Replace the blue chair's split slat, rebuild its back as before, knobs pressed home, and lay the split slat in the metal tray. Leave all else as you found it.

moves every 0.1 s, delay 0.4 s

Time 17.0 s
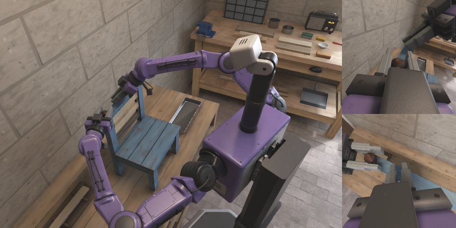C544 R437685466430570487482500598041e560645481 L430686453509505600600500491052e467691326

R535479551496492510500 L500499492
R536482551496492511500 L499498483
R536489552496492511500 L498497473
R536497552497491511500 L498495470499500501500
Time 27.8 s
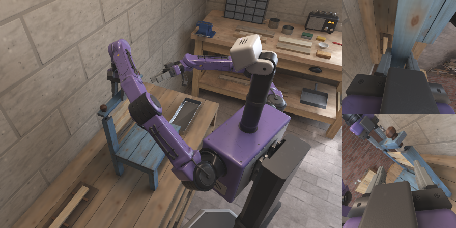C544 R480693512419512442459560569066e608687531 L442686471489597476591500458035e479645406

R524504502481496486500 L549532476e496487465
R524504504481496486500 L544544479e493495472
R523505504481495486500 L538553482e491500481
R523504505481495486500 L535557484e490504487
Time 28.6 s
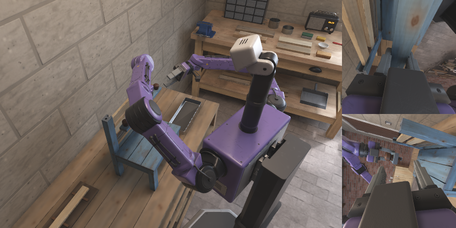C544 R496697514429508430479593531066e616687531 L467703459489596476591500458035e478636389

R518501505486496490500 L532558485e493510510
R513501504489498492500 L531556485e494511514
R507500502 L526551488e495511515
R503500500497499498500 L519543491e496511516
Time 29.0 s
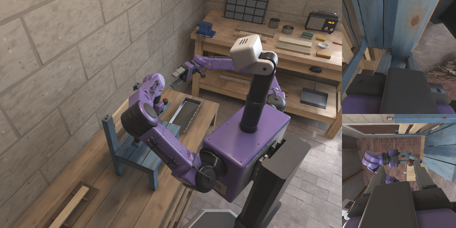C544 R503697515434503425491599512066e619688531 L477719454489596476591500458035e476638388

L510532495e496510513
R500500500 L504521497e497508508
L501511499e498505504
hold
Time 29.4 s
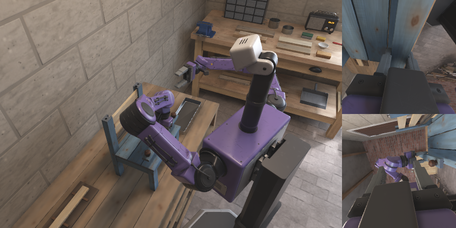C544 R507697517436500424500600500066e621688531 L487738450489596476591500458035e474642393

hold
hold
hold
hold
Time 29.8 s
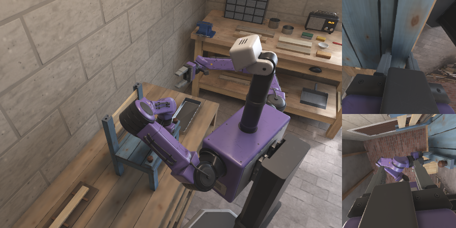C544 R507697517436500423500600500066e621689531 L488745449490597476591500458035e473645396

L500500500500500501518
hold
hold
hold
L500495500
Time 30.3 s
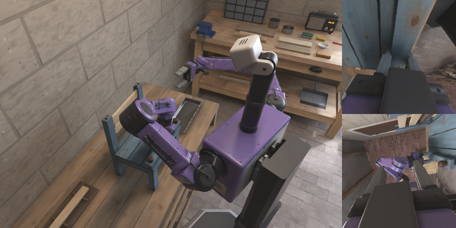C544 R507697517436500423500600500066e621689531 L488745449489597476591500458046e473645396

L500487500
L496475501
L490465502499500500500
L481457504497500501500e504489485
L472451506495500502500
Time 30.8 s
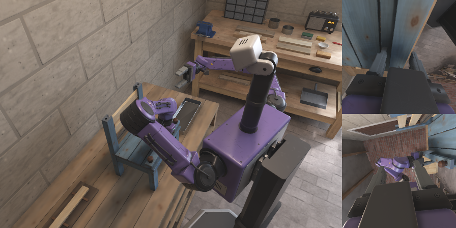C544 R507697517436500423500600500066e621689531 L488745449489596476591500458053e473644396

L466447508494500502500
L462445509494500503500
L462443509494500503500e511490499
L462443508494500503500e511491503
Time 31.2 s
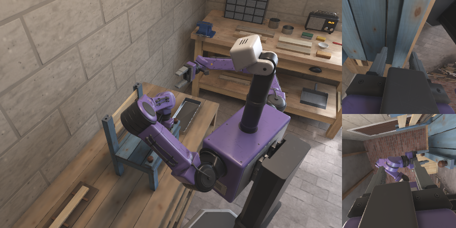C544 R507697517436500423500600500066e621688531 L485733450488596475591500458053e475640391

L462443508494500503500e511493507
L460444509494500503500
L457447510494500503500
L452453511494500503500
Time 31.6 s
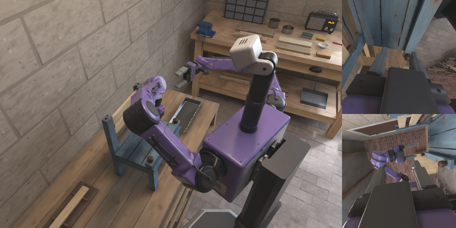C544 R507697517436500423500600500066e621688531 L474717452486594469591500458053e478637390

L447464512494500504500
L443479514494501504500
L448494513494501504500
L459506510495500503500
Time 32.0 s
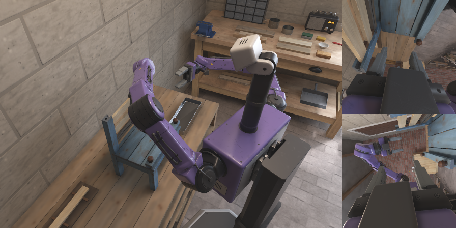C544 R507697517436500423500600500066e621688531 L461698455484592463591500458053e482635393

L474510506496500502500e492519517
hold
hold
L499501500
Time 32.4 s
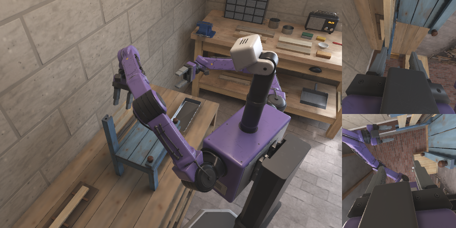C544 R507697517436500423500600500066e621688531 L442689460480588457591500458053e482642406

hold
hold
L499508500500500500475
L499517500
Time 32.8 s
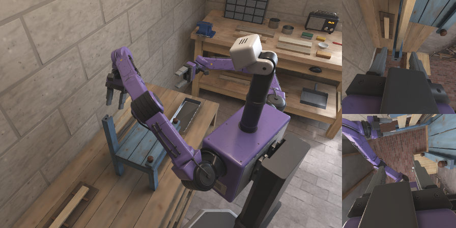C544 R507697517436500423500600500066e621688531 L437691460479587454591500458053e480645408

L499525499
L499528499
L499526499
L500523500
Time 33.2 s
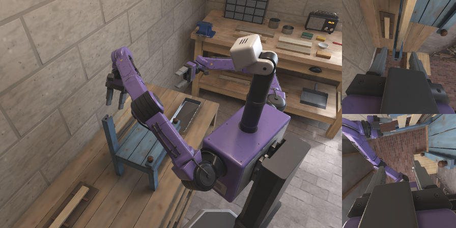C544 R507697517436500423500600500066e621688531 L437692461479586454591500458043e480645408

L500515500
hold
hold
hold
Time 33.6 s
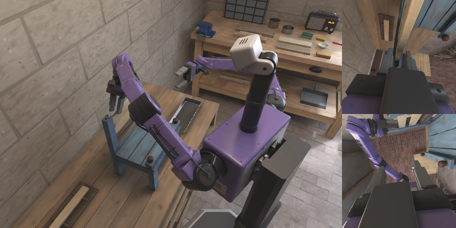C544 R507697517436500423500600500066e621688531 L436701460479586454591500458028e477647407

hold
L500500500501500501472
hold
hold
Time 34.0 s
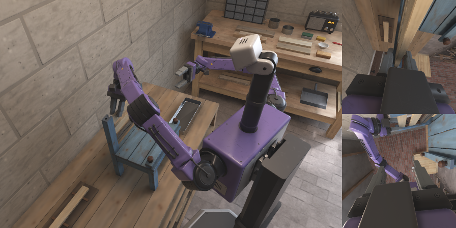C544 R507697517436500423500600500066e621688531 L436704460479586454591500458028e477647407

L500499500500500500500
L500496500
L500489500
L500477500e504497500
L500464500e508494501
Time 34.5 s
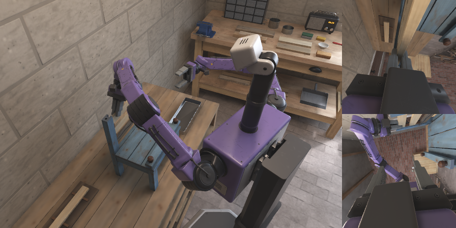C544 R507697517436500423500600500066e621688531 L437704460478587455591501458011e477647407

L501456500e511492503
L501456499e513491504
L508465497e512488500
L517479492
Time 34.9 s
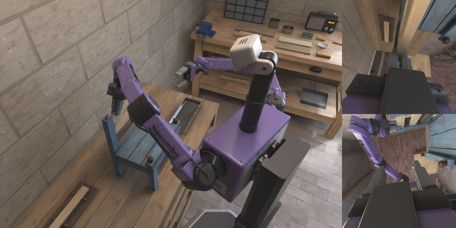C544 R507697517436500423500600500066e621688531 L437701460479587455591500458011e478646407

L528498487
L535516482
L538533481
L536548482e492495477
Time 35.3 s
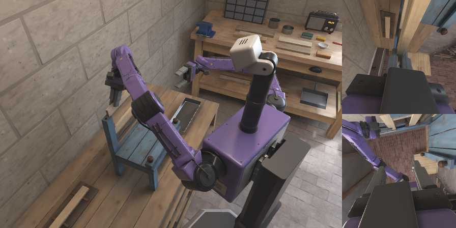C544 R507697517436500423500600500066e621688531 L438687460479587455591501458011e482642407

L533558485e487502484
L531562486e485507490
L530563487e486509495
L530563486e487511499
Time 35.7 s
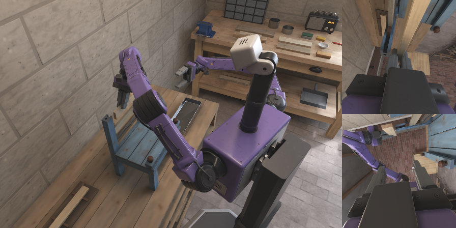C544 R507697517436500423500600500066e621688531 L447690455478586455591501458011e483637400

L529564486e487513504
L529563486e488515508
L526560488e489516511
L521553491e491517512
